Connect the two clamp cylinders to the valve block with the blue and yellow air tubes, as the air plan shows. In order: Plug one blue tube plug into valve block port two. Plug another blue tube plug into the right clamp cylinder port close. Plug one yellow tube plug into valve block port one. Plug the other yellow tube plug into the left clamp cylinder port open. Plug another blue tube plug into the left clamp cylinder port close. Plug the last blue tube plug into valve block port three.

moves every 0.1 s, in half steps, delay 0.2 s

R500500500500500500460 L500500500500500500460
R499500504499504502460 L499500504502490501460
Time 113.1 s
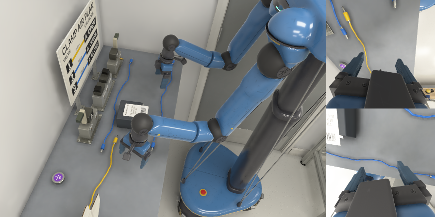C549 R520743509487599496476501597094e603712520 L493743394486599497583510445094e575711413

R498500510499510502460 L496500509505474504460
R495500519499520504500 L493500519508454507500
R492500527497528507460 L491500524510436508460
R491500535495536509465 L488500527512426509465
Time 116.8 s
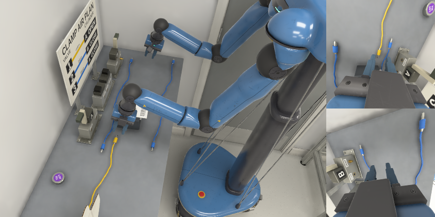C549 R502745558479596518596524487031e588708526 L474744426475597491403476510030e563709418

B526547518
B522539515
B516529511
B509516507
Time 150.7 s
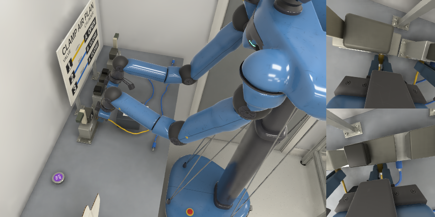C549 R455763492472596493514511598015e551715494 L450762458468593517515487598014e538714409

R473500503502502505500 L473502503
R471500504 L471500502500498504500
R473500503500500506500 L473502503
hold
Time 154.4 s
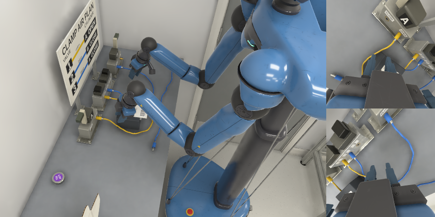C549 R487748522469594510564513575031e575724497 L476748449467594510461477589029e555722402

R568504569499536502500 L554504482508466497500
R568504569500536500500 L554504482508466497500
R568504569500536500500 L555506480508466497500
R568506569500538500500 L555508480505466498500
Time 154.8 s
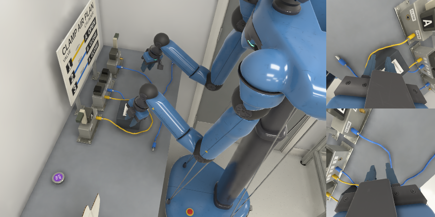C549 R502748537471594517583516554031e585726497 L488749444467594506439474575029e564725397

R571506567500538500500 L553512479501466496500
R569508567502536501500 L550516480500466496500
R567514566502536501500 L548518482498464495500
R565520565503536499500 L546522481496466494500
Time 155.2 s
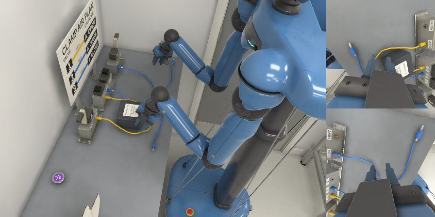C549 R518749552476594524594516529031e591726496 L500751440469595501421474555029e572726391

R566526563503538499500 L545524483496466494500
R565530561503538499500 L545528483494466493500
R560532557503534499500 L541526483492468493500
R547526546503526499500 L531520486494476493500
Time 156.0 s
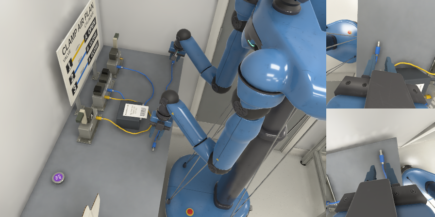C549 R541759575490593535597516484031e594727494 L516760433480596482403483518029e578727386

hold
hold
hold
R498508506498500493500 L501506496500500494500
R496516509498500489500 L501514492500500487500
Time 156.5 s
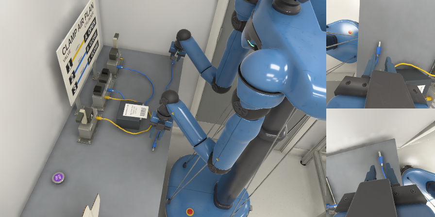C549 R542760575491593535597516483031e594727494 L516760433480596482403483517029e578727386

R495524513497500484500 L499524491497502484500
R497532514498500482500 L498530489496502481500
R498532512499498487500 L500532489499500485500
R501532509498498493500 L499530491499500491500
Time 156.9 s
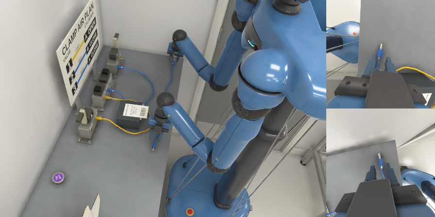C549 R541764578500594534598506482031e592726497 L516764432490598481402493518029e577727388

R504528506500500496500 L500528494
R503522503499500497500 L501524496499500497500
R501514503 L501516496
hold
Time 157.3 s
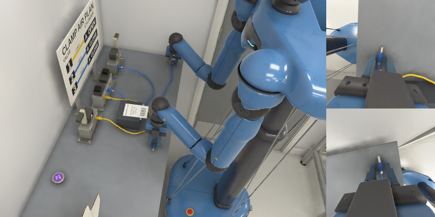C549 R541771579505594533599500483031e589726500 L516771430496598480402500518029e576727388

R500502500
hold
hold
R500502500500500500470 L500502500500500500471
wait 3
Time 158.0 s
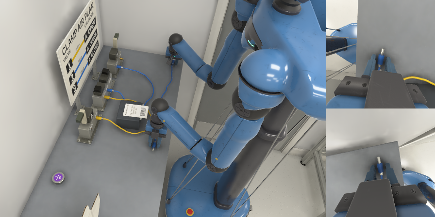C549 R542772580505594533599500483031e589726500 L516772430496598480402500518029e576727388

hold
hold
hold
hold
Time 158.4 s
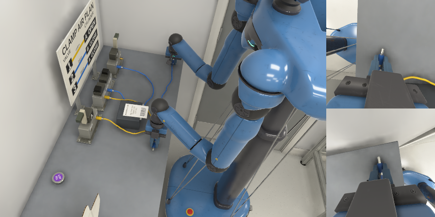C549 R541772580505594533599500483015e589726500 L516772430496598480402500518014e576727388

R501490498 L500494500503500503500
R501470498500498500500 L500482500507502509500
R498444495504492501500 L497460503511506515500
R489418489507482505500 L492440503514512520500
R480406484510476508500 L488428504515518523500
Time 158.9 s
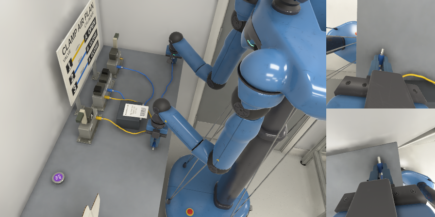C549 R541767580505594533599500485015e589726500 L516769430492598484402495519014e578727387

R474408484510472508500 L483424504513524522500
R470412482512468509500 L479424505509528521500
R466412483511466511500 L476426506507530520500
R465416478512468509500 L476428506506530517500
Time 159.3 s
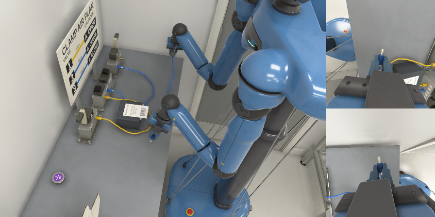C549 R537748576492591540600506504015e590726498 L513753431474596497408476533014e582726383

R461422474510468508500 L478428507506530517500
R451434465508466507500 L474428505506530517500
R440448454506466507500 L469432508504530517500
R431460444506466507500 L459438508502530518500
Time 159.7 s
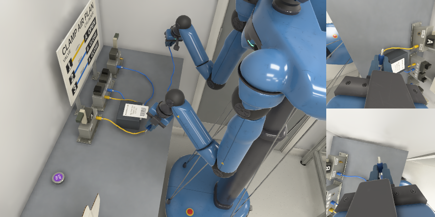C549 R529730571476587543595512530015e589726499 L508737432462592509423462551014e582726383

R423472437505466504500 L446446507497532518500
R420482434503466503500 L433456509494532517500
R418486433502466501500 L423470512489530513500
R419490431503466499500 L417480511485530511500
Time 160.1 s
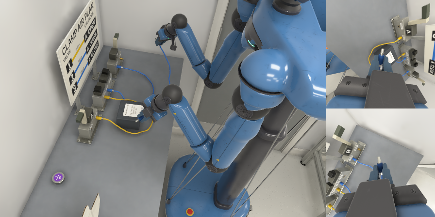C549 R515722560464584540585513551015e585726500 L500726434454587519440454565014e576727388

R421498432501468496500 L415488509484530509500
R422504430500468494500 L416498507483530504500
R422508430499468491500 L420508508481530499500
R425514433499468491500 L427520507480528497500
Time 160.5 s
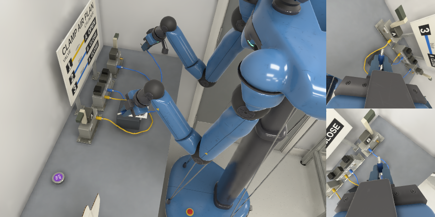C549 R498720545456584531570510571015e577724501 L482721436452585521461458582014e562725395

R430524435500466489500 L440532507481528495500
R439540441499466487500 L451544505482530491500
R448556450499468487500 L464554504483530489500
R456570458500468487500 L473564503485530488500
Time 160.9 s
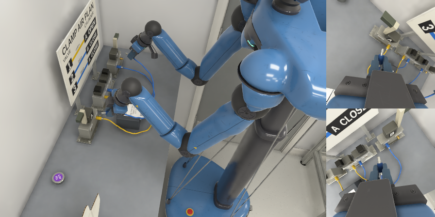C549 R479725528457588519548505588015e567722500 L464726438460590518482473595014e548720400

R465582463501468485500 L478572502486530486500
R471584470500472487500 L480576501486526486500
R476580478500478489500 L482578502488524487500
R482574485499484491500 L485574501491518490500
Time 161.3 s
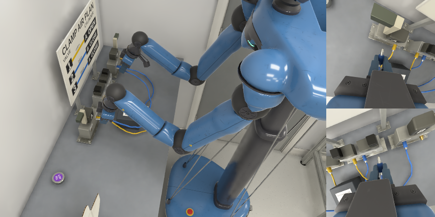C549 R470741519463593510526500597015e563720499 L458741438473595515503485599014e542717401

R486564491500490496500 L489564500496512494500
R491554496501494498500 L491554501499508497500
R494544500 L493542502
R497530501 L497530501
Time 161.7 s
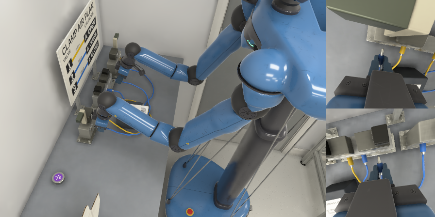C549 R466757516468594506515499599015e561720499 L454757439481598512514491599014e538716402

R500516500 L500516500
R500506500 L500506500
hold
hold
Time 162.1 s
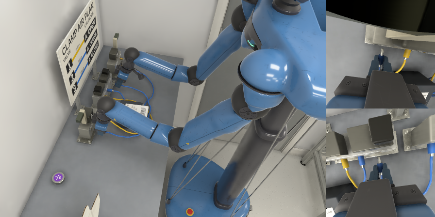C549 R465762516468594506515499599015e562720498 L454763439481597512515490598014e538716402

hold
hold
L500498500
R501500503
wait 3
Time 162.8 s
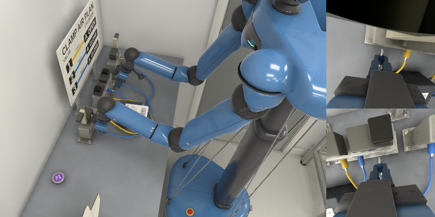C549 R465762516468594506515499599015e562720499 L453763439481597512515490598014e538715402

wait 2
R498498499 L498498499497500501500
R496498499499500502500 L496498500
R494498500 L493498502
R491498501 L491500501
R489498502 L491500501
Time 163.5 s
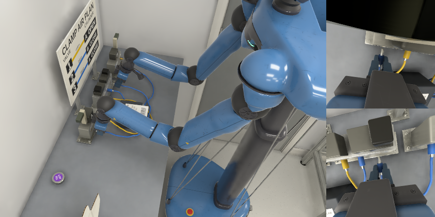C549 R464762516467594506515499599015e561720499 L453763439481597511515492599014e538715403

R489498500 L490498503
R491498501 L490498503
R493500502 L491498501
R490498503 L491500501
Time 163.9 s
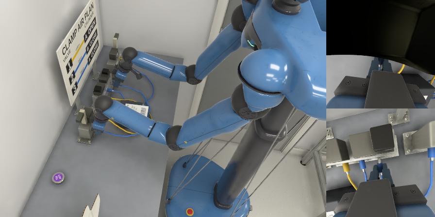C549 R462762516467594506515499599015e559719499 L451763439481598511515492599014e536714403

R489498502 L489500500499500502500
R487498501 L487498500
R487498501 L487498501
R485498501501500503500 L484498503
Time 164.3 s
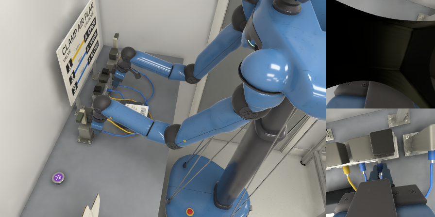C549 R461762516468594505515499599015e558718499 L449763440481598511515492599014e534713404

R485498501500500504500 L484498503
R485498501 L485498501500500504500
R482498502 L482500502
R480498503500500504500 L480500503
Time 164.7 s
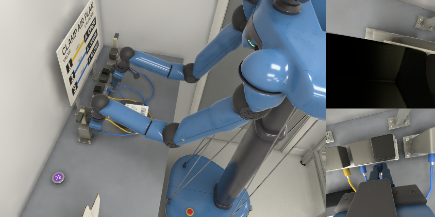C549 R459763517467594506515499599015e556717499 L447763440481598511515492599014e532712404

R475498503 L475500503500498504500
R473498505502500507500 L473500503
R471498504 L473500503502500505500
L475500503502500507500
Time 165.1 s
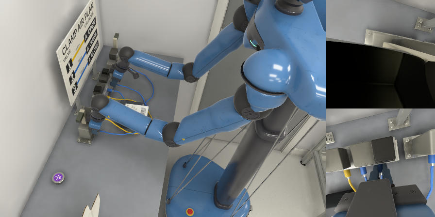C549 R458762517467594505515499599015e555717500 L447763440480597511515492599014e531711405

L473500503
L476500502
R480498503 L480500501
R484498503 L485498501500498504500
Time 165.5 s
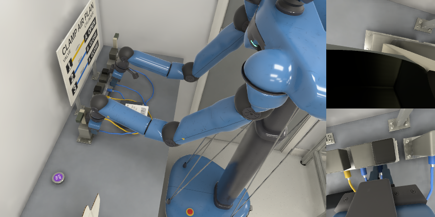C549 R458763517467594506515499599015e554716500 L446763440480597511515492599014e531710405

R489498502500500504500 L489498502
R491498501 L491498501501500503500
R496498500501500503500 L496498499
R498498499 L499498497499500502500
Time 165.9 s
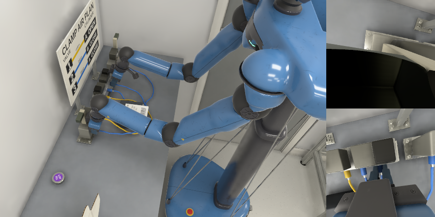C549 R458763517467594506515499599015e555717500 L446763440480597511515492599014e531711405

R503498499500500500500 L503498499
R505498498 L505498498
L505498498500500500500
hold
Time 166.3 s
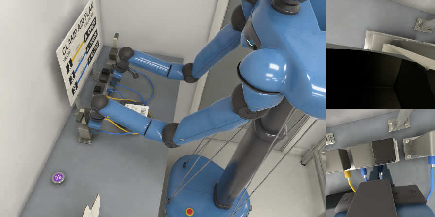C549 R458763517467594506515499599015e556717500 L446763440480597511515492599014e532712404

hold
L503498499 B500500500
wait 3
R505498498500500500516 L503498499500500500516
hold
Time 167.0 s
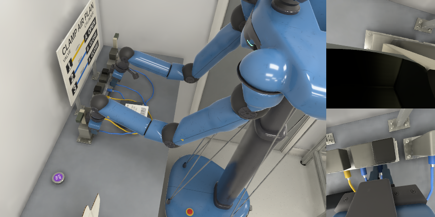C549 R458763517466594506515499599015e556717499 L446763440480597511515492599014e532712404

hold
hold
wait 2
R502492501 L503492499
R508472501 L510472497
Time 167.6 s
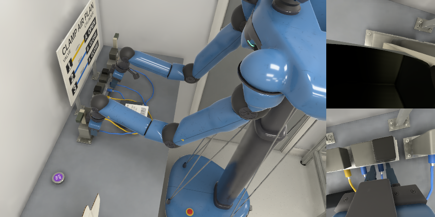C549 R458762517466594506515499599031e556718499 L446763440480597511515492599030e532712404

R525450503 L524452492
R548434508 L545434478500500504500
R567428515 L558426466500498506500
R578432519503500499500 L567430459500498506500
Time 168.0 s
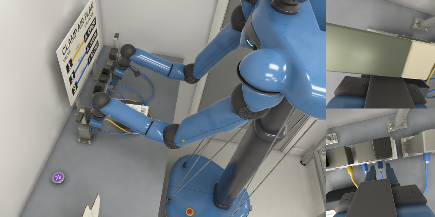C549 R461757517466594506515499599031e558718499 L449757439480597511515492599030e534713404

R576444520 L564444460502500507500
R558460517 L551460468500500504500
R536474512 L532474478499500502500
R517488506 L515488489499500502500
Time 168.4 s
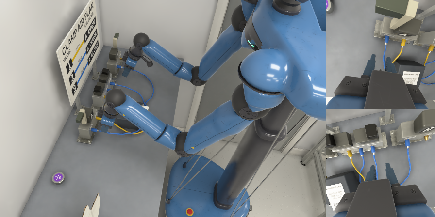C549 R474743520466594507515498599031e566722500 L461744432475596511515492599030e545719399

R506496502
L500500500
L500498500
hold
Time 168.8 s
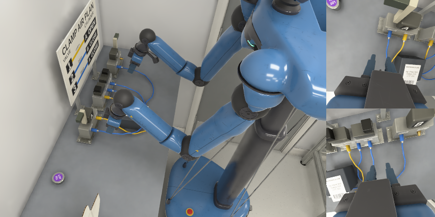C549 R481739522467594507515498599031e569722500 L467739428472595511515493599030e549721397

hold
hold
hold
hold
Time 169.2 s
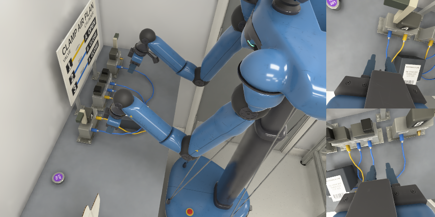C549 R482739522467594507515498599031e568722500 L467739428473596511515493599030e549721397

hold
hold
hold
hold
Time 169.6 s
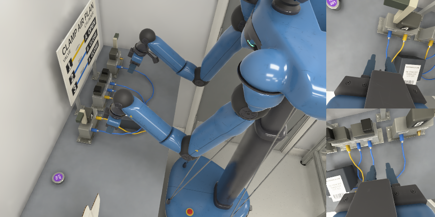C549 R481739522467594507515498599031e568722500 L467739428473596511515493599030e549721397

hold
hold
hold
hold
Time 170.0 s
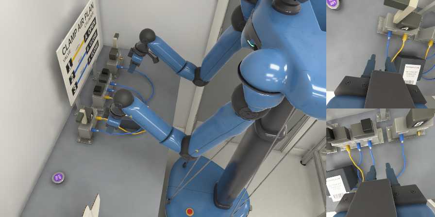C549 R481739522467594507515498599031e568722500 L467739428473596511515493599030e549721397

done
